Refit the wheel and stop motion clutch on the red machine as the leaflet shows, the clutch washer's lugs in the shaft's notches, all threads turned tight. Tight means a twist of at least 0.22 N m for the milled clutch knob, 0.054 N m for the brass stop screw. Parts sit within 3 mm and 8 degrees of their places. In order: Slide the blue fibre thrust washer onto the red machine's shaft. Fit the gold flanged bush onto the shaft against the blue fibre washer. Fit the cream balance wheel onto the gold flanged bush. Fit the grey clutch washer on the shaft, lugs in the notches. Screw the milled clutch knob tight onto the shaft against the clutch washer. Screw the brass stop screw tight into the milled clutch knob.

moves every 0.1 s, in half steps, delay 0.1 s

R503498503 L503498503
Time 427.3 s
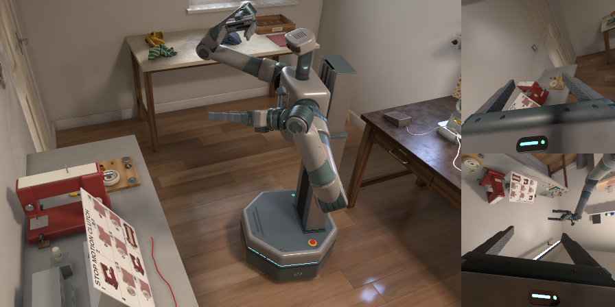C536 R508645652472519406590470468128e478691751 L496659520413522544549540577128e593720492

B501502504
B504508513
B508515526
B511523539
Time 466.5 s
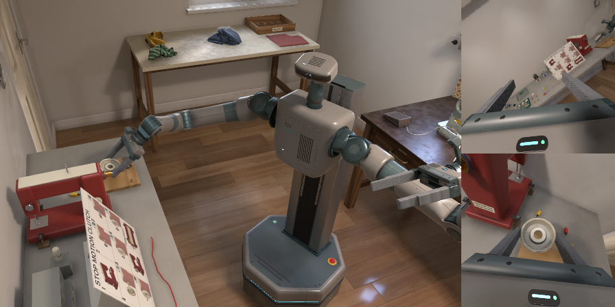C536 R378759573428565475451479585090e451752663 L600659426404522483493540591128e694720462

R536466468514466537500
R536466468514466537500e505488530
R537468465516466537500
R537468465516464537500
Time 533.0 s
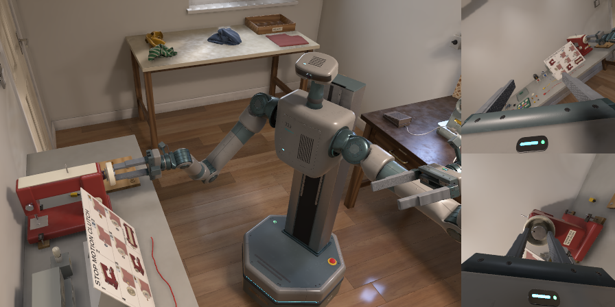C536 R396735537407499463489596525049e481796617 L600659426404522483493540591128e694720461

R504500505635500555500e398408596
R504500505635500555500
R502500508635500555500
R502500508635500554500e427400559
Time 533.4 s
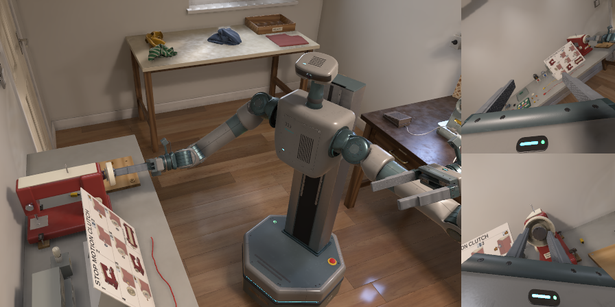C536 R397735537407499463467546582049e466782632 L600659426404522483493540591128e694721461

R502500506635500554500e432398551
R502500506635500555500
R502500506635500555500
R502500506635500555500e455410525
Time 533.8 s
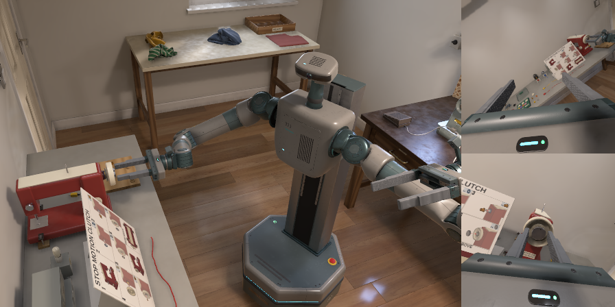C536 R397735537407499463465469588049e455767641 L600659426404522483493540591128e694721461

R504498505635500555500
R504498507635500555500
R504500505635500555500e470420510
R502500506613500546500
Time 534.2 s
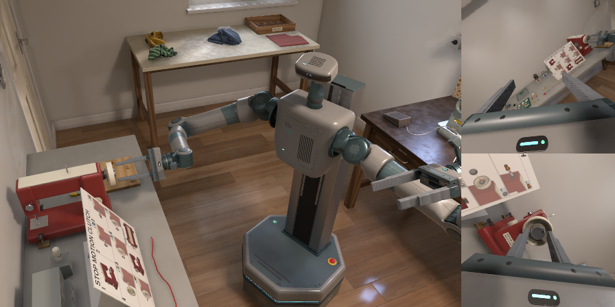C536 R398735538407499463485410540049e448753645 L600659426404522483493540591128e694720461

R501498504573500531500
R501498504536500514500
hold
hold
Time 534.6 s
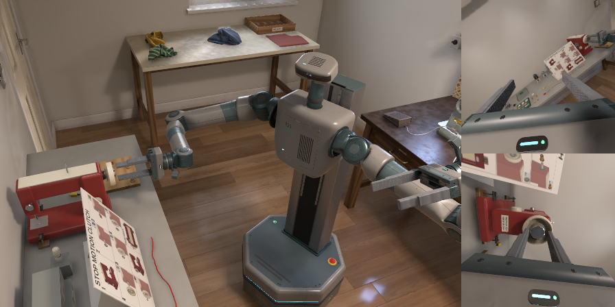C536 R398735538407499463500400501049e445745646 L600659426404522483493540591128e694720461

hold
hold
R521498512
R541500523500500500500
R555506541504498494500
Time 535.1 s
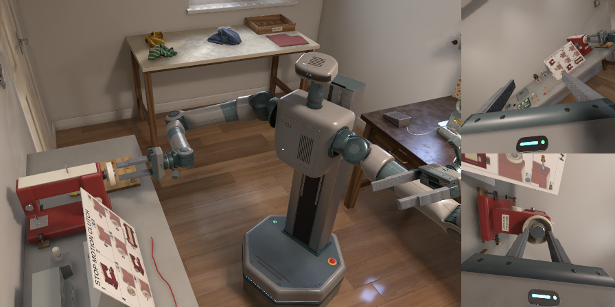C536 R400735538407500463500400500049e445745646 L600659426404522483493540591128e694720461

R554510558510496486500
R524518570518494477500
R494524573526490469500
R467530574530488463500e504428597
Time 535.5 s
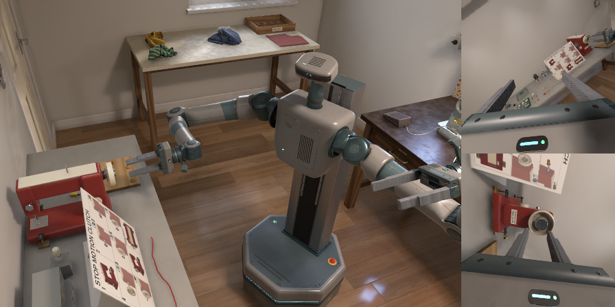C536 R407737547408509461493400494049e446743653 L600659426404522483493540591128e694720461

R454530573531488459500e506420599
R452532574531488459500
R451530577531488459475
R453530576530486457500
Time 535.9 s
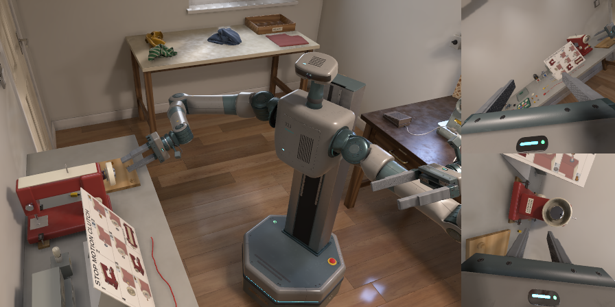C536 R400743558416535459473407476049e447732668 L600659426404522483493540591128e694720461

R453530576530486457500
R453528578528486457500
R453528578529486459500
R455526577529486459500
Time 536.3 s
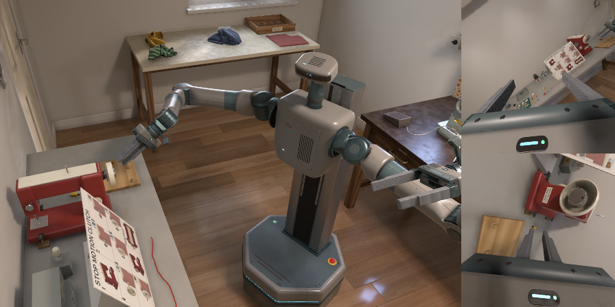C536 R392748570430560462455421459024e450723678 L600659426404522483493540591128e694720461

R455528577531486459500
R457526577531486459500
R458526579531486459500
R458524579531488459500
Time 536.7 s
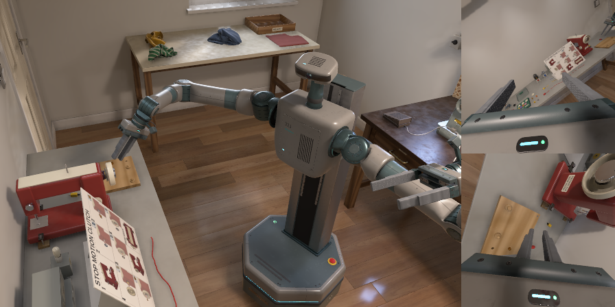C536 R384752583448580469443441443024e451719680 L600659426404522483493540591128e694720461

R458524579531488459500
R457522581531486461500
R459522580531486461500
R457522583531486461500
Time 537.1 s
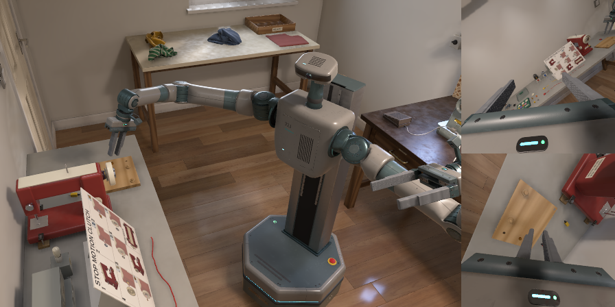C536 R377756595470594480436465431024e448718674 L600659426404522483493540591128e694720461

R459524580531488461500
R464534572528488464500
R471548562524490471500
R480556544517494482500
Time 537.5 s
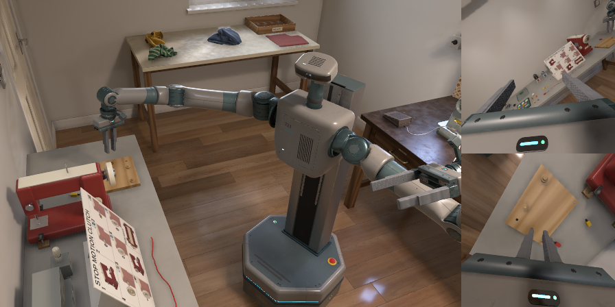C536 R371761607493600494437491423024e443716661 L600659426404522483493540591128e694720461

R488552527512498490500e495506466
R496538514
hold
hold
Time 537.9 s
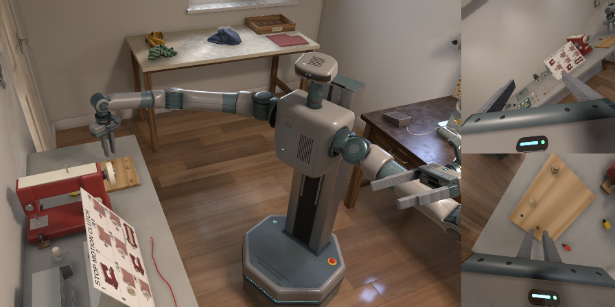C536 R369769611500600500438500422024e442717654 L600659426404522483493540591128e694720461

hold
hold
R501516502
R501534502
R501548502
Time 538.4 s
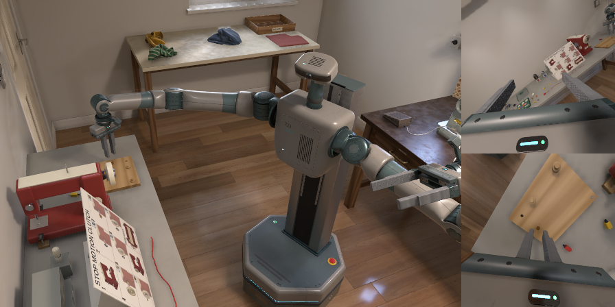C536 R369770612500600500438500422024e442717654 L600659426404522483493540591128e694720461

R501552502
R501550502
R501544502
R503530501
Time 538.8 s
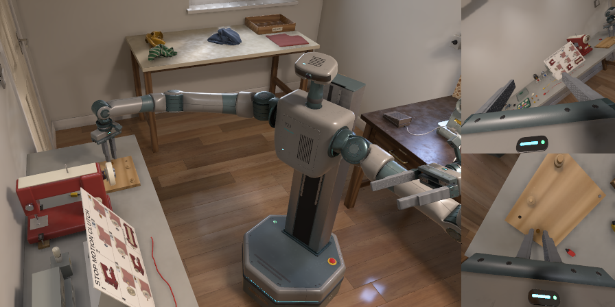C536 R369778612500600500438500422024e442720655 L600659426404522483493540591128e694720461

hold
hold
hold
hold
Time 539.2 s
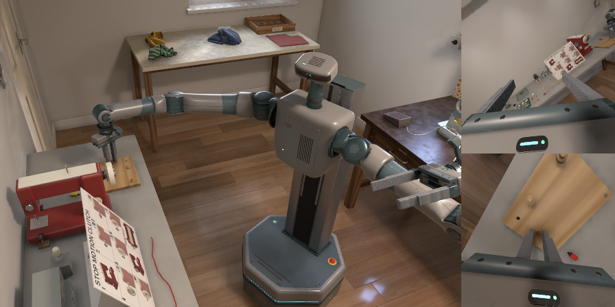C536 R369782612500600500438500422024e442722655 L600659426404522483493540591128e694720461

R501498502500500500476
hold
hold
hold
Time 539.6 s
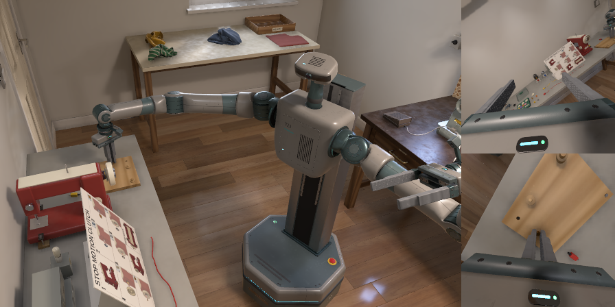C536 R369782612500600500438500422010e442722655 L600659426404522483493540591128e694720461

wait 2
R503476501
R502454499
R505428496499498504500
R509416489501496508500
R519418475500492521500
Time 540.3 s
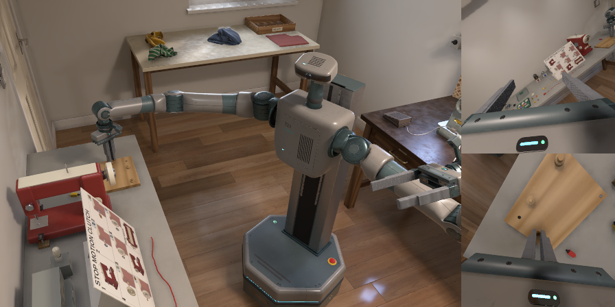C536 R369777611499600500438500422010e442720655 L600659426404522483493540591128e694720461

R530430461500488532500
R538444448500484540500e516494562
R544456440499482544500e517496560
R548464434498482547500e513496548
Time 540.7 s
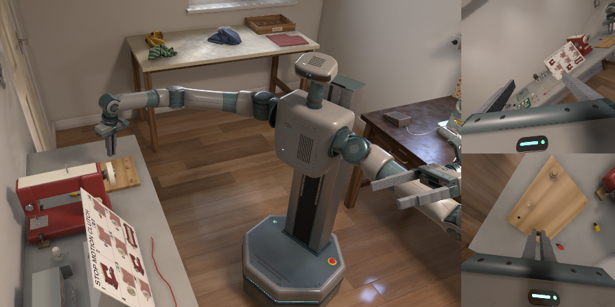C536 R372765606484599501443492418010e444718662 L600659426404522483493540591128e694720461

R550466432498480547500
R550466432498480547500
R550464432498480547500
R550464432498480547500
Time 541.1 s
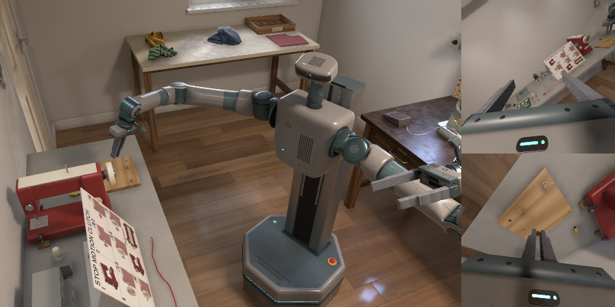C536 R379759595459591498456478413010e446717670 L600659426404522483493540591128e694720461

R551464431499480549500
R550462432499480549500
R551460431499482549500
R551460431499482549500
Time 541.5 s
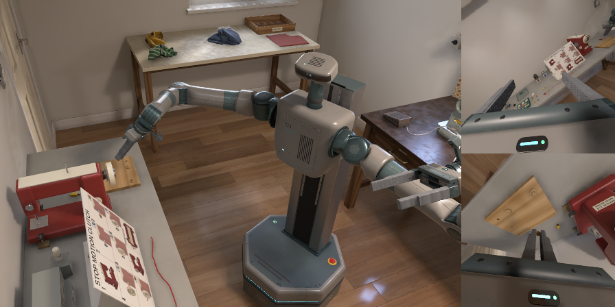C536 R387754584437577493473469409010e446719671 L600659426404522483493540591128e694720462

R551460429499482549500
R551460429499480549500
R553458430501480548500
R555458430501480548500
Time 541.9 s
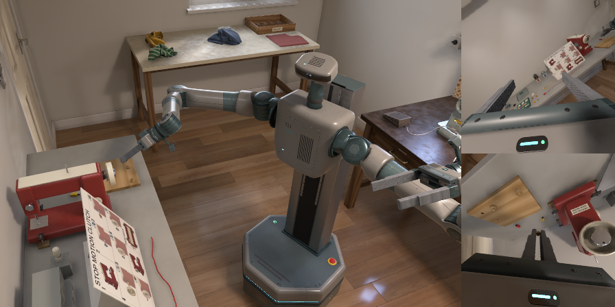C536 R394748573420558485491464407010e445721667 L600659426404522483493540591128e694720462

R555458430499480551500
R555458430499482551500
R556458432499482551500e491524444
R558456431499482549500e492524442
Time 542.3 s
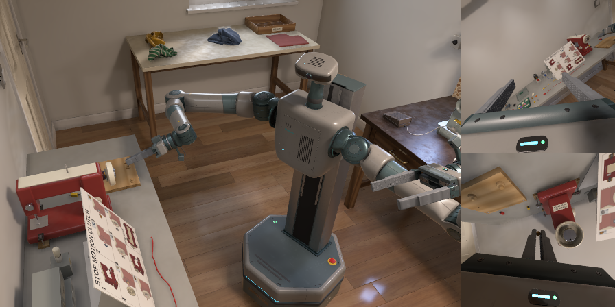C536 R403741561409535477511465407010e443725659 L600659426404522483493540591128e694720462

R556456432499480549500e494518443
R539460433499482544500
R517466436500484538500
R492476448500490525500
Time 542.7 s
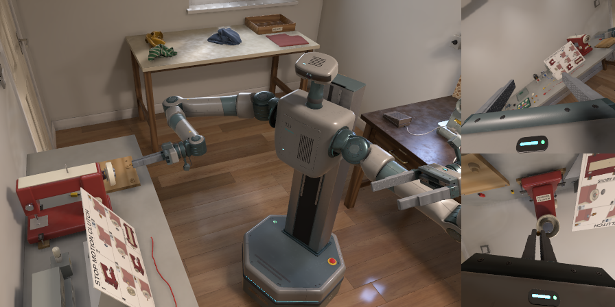C536 R411735550406511467528471409010e442728650 L600659426404522483493540591128e694720461

R474486464505494517500
R472494479534496521500
R480498492567498531500
R489498497592500540500
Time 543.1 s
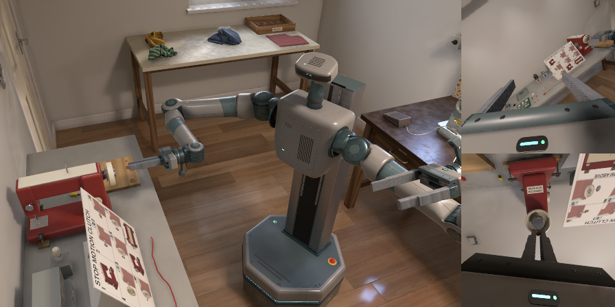C536 R409732542407500463536479409010e442729647 L600659426404522483493540591128e694720461

R494498500606500544500
R496498499611500544500e494444487
R496500501611500544500
R494498502611500546500
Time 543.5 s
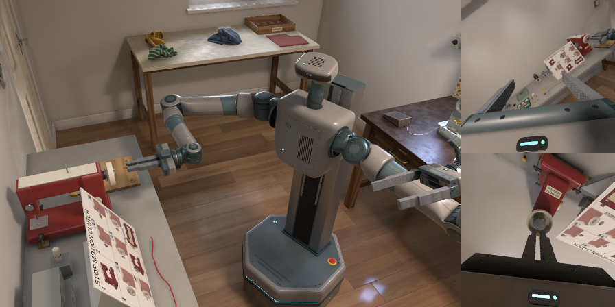C536 R407732542407499463534536413010e441722646 L600659426404522483493540591128e694720461

R494498502611500546500
R494498502613500546500e499440484
R494498502606502544500
R497498503579502531500
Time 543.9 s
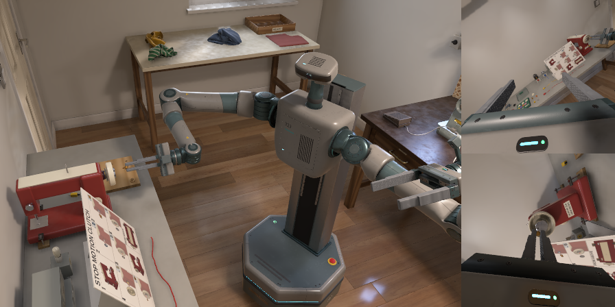C536 R406732541407499463519586453010e440713644 L600659426404522483493540591128e694720461

R499500503546500519500
hold
R499500503505500503500
R499498504
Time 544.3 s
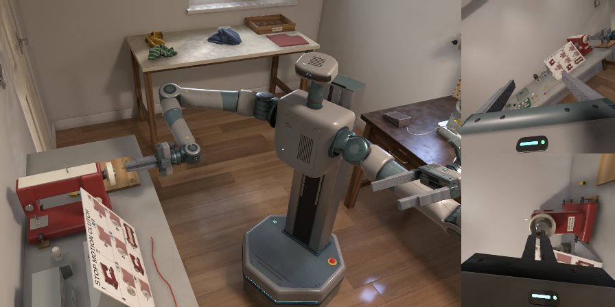C536 R406732541407500463506599485010e440708643 L600659426404522483493540591128e694720461

hold
R499498503
R489498499
R479498494
R472498492
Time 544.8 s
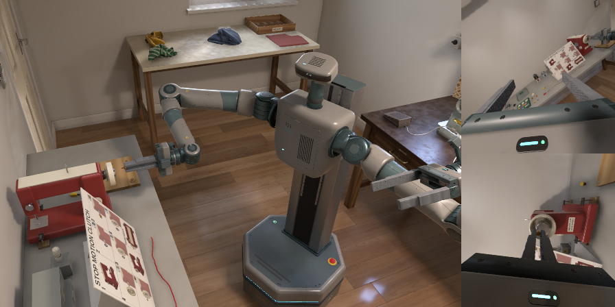C536 R405732541407500463505599485010e440708643 L600659426404522483493540591128e694720461

R474498491
R475498493
R479498494493500498500
R484498495459500484500
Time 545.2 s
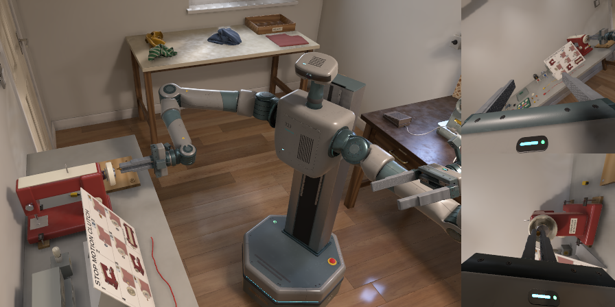C536 R401732539407500463505599485010e440708642 L600659426404522483493540591128e694720461

R489498497418500465500
R494498500384498453500
R494498502370498447500e503562516
R494498502365498445500
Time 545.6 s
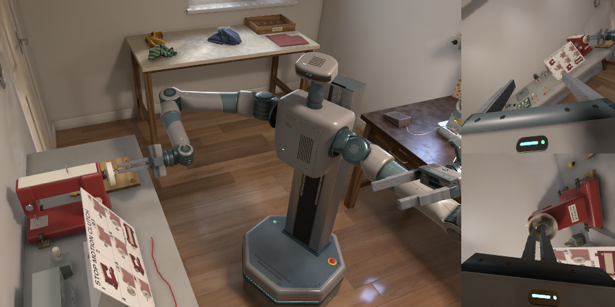C536 R399732539407500463521581446010e440713643 L600659426404522483493540591128e694720461

R494498502370500447500
R497498503404500461500
R499498503445500478500
R501498502476500491500
